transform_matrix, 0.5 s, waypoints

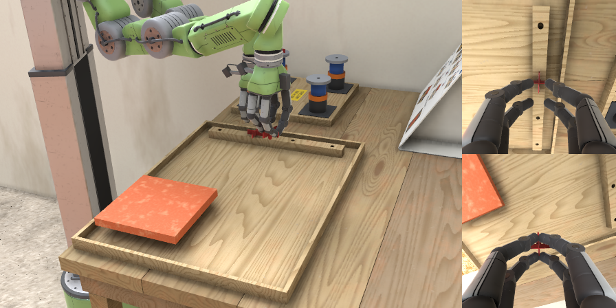R 525 -505 987, 0 0 -100, 64 77 0, 0, tips 19 -7 145, 18 6 146, -18 7 146, -18 -7 146. L 480 -217 890, 0 -1 -100, 34 94 -1, 17, tips 19 17 147, 18 -16 146, -18 -17 146, -18 16 147. Base. Camera 546 -1650 1515, -9 89 -46, 100 7 -5
right matrix: -0.767 0.642 0.002 0.525 0.642 0.767 0.003 -0.505 0.001 0.004 -1.000 0.987; gripper: 0.000; thumb: 0.019 -0.007 0.145; index: 0.018 0.006 0.146; middle: -0.018 0.007 0.146; ring: -0.018 -0.007 0.146
left matrix: -0.940 0.342 0.001 0.480 0.342 0.940 -0.006 -0.217 -0.003 -0.005 -1.000 0.890; gripper: 0.017; thumb: 0.019 0.017 0.147; index: 0.018 -0.016 0.146; middle: -0.018 -0.017 0.146; ring: -0.018 0.016 0.147
base: 0.000 0.000 0.000

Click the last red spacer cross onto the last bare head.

right matrix: -0.767 0.642 0.004 0.525 0.642 0.767 0.007 -0.505 0.002 0.008 -1.000 0.987; thumb: 0.019 -0.001 0.142; index: 0.018 -0.003 0.141; middle: -0.018 -0.006 0.140; ring: -0.018 0.006 0.140
left matrix: -0.940 0.343 0.003 0.478 0.342 0.939 -0.006 -0.217 -0.005 -0.005 -1.000 0.850; gripper: 0.006; thumb: 0.019 0.010 0.147; index: 0.018 -0.011 0.146; middle: -0.018 -0.012 0.146; ring: -0.018 0.011 0.147
